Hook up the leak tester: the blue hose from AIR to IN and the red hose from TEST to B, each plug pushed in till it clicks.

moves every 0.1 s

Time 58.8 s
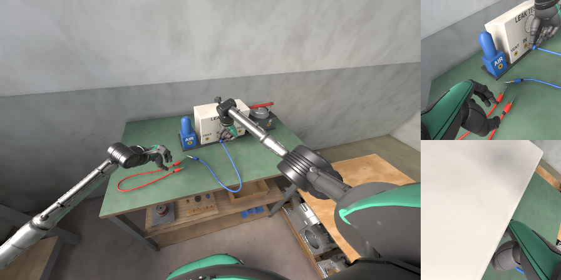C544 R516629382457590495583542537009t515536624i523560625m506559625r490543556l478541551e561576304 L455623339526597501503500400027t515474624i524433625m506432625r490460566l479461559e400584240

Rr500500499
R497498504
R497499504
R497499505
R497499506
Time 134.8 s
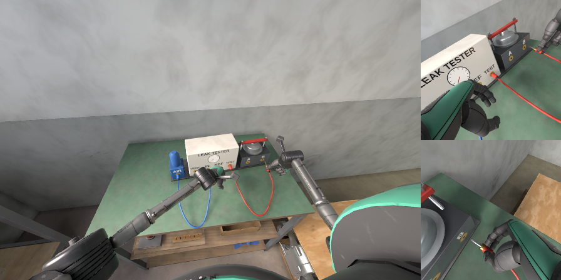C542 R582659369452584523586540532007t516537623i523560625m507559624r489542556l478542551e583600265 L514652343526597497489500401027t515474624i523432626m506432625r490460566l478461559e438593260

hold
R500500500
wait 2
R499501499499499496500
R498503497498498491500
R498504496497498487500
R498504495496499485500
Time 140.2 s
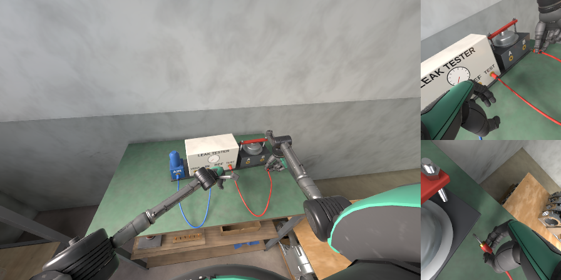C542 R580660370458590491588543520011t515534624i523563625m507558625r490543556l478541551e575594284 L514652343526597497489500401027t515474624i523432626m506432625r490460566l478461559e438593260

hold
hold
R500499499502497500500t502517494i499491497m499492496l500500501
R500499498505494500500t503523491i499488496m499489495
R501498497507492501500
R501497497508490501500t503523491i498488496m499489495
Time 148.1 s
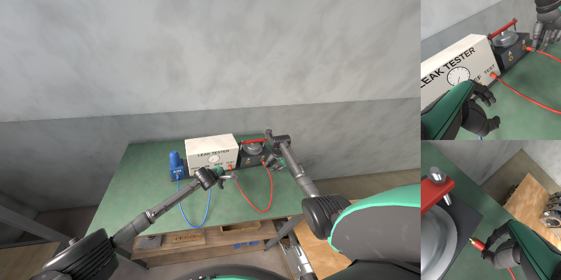C541 R579660372458591493588542520011t521537625i522553624m504573625r490540566l479539559e574594285 L514652343526597497489500401027t515474624i523432626m506432625r490460566l478461559e438593260

R497498513
R496498515t500507498i499493497
R495497516t501510497i498490495
R495497515t506514496i498487493
R495497515t511518494i499483491
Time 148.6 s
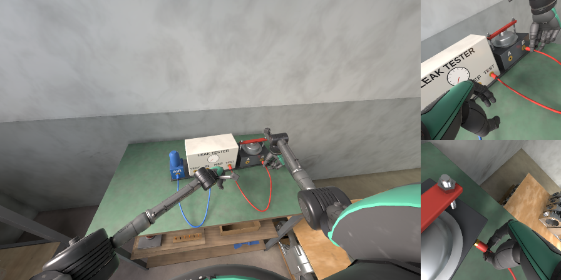C541 R579660375459591492589542520012t516537625i518554624m504573625r490540566l479539559e572592290 L514651343526597497489500401027t515474624i523432626m506432625r490460566l478461559e438593261

R496497515t514521492i501479489
R496498513t514525490i499479488
R495497513
Rt501507498i498497499
Rt503510497i498494499
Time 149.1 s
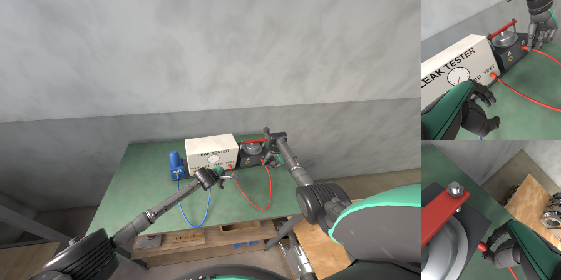C541 R578660378458591493588542520011t517537625i520553624m504573625r490540566l479539559e571590292 L514651343526597497489500401027t515474624i523432626m506432625r490460566l478461559e438593261

Rt506513495i498490498
Rt510515493i500487496
R497498507t515518492i501483494
R498498503t517520490i501482491
R500497501
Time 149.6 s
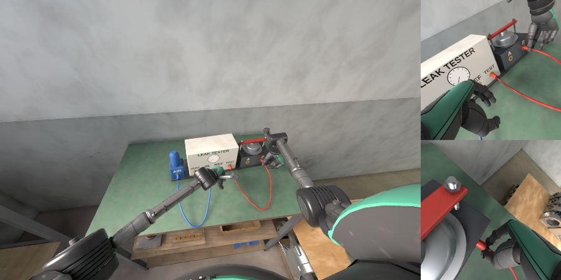C541 R578660376458591493588542520009t523539624i524553626m504573625r490540566l479539559e572591291 L514651343526597497489500401027t515474624i523432626m506432625r490460566l478461559e438593261

R500496502t498504500i496502499
R501496501t496505500i496501498
Rt496505500i496498497
Rt498506499i498492495
R502498499t501506499i501484493
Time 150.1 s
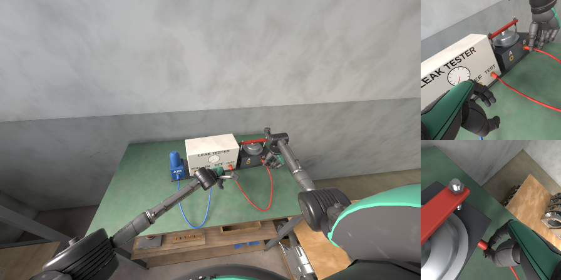C542 R578660375458591494588542521009t518540625i517557624m504573625r490540566l479539559e573592288 L514652343526597497489500401027t515474624i523432626m506432625r490460566l478461559e439593260

Rt504506498i502480491
Rt498492499i505503501m502490500
Rt495482498i505515502m502496500
R501495500t494476497i505524501m502502499
R501497499t497484499i504521500m501506500
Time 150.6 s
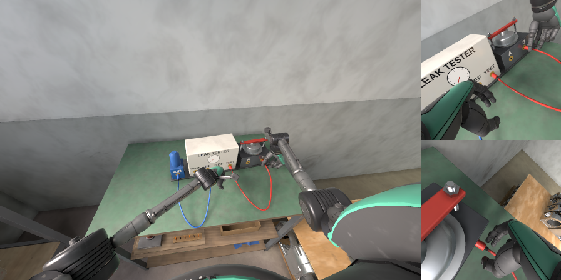C541 R579659376458591494588542521035t514521623i525572625m506570625r490540566l479539559e573592289 L514652343526597497489500401027t515474624i523432626m506432625r490460566l478461559e438593260

R501498499t500495501i500507500
R502497499t501502501i498498500
R504493498t501503501i498495500
R506488495502501500500
R508484491504502501500e514507483
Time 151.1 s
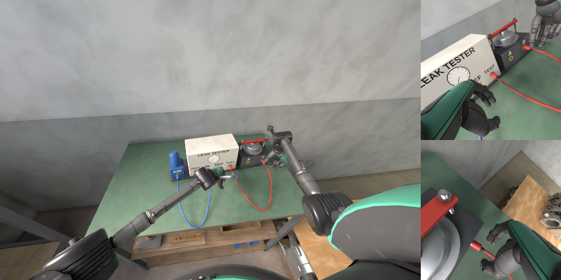C542 R581655374458591496589542520037t515521624i524573625m507572626r490540566l479539559e575593286 L514652343526597497489500401027t515474624i523432626m506432625r490460566l478461559e438593260

R512478486509503501500
R516472481513504500500 L499498499500500499500
R516468480516505497500 L495494497500500496500
R515467481517504493500 L490489495499500492500
R512467482517502491500 L485485492498500488500
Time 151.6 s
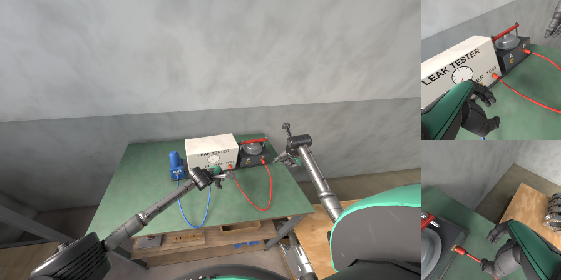C542 R589640366464591523592530524037t515521624i524573625m507572626r490540566l479539559e584599267 L512648341533594496489500401027t515474624i523432626m506432625r490460566l478461559e434594258

R511468483517501491500 L482482491498500485500
R511469484517501491500 L480481490498500483500
R512470484517501492500 L481479491498500483500
R512471485517500492500 L482480491498500484500
R511473486516499492500e504498465 L484482492498500486500
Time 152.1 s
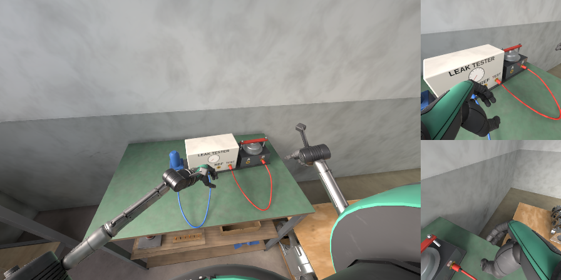C542 R596623359478584550595507530037t515521624i524573625m507572626r490540566l479539559e587601247 L503638336559581494490500401027t515474624i523432626m506432625r490460566l478461559e419594250

R508480489513499494500 L487487493498500489500
R506487493509499496500 L492491495499500492500
R503494497 L496495498
L499498500500500498500
L500500501
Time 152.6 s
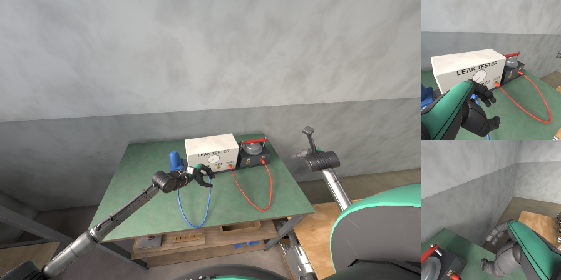C542 R598618357481579559595499531037t515521624i524573625m507572626r490540566l479539559e588601239 L501634334567574494490501401027t515474624i523432626m506432625r490460566l478461559e414593246

hold
R500500500
hold
hold
hold
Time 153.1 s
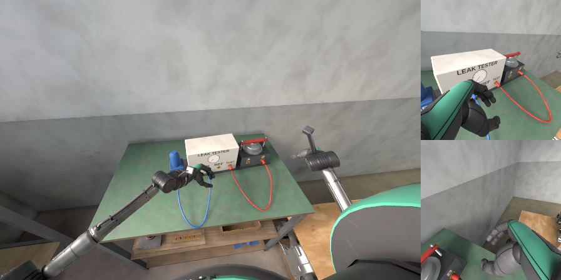C542 R598618357481579558595500531037t515521624i524573625m507572626r490540566l479539559e588601239 L500634335567574493490500401027t515474624i523432626m506432625r490460566l478461559e414593246

hold
hold
hold
hold
hold
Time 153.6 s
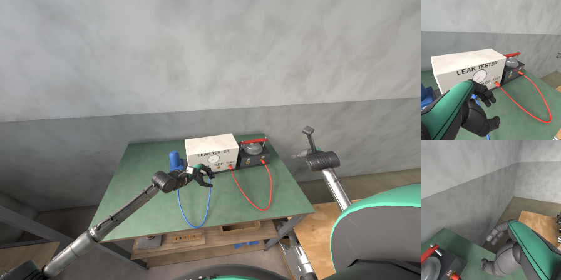C542 R598618357481579558595500531037t515521624i524573625m507572626r490540566l479539559e588601239 L500634335567574493490500401027t515474624i523432626m506432625r490460566l478461559e414593246

done
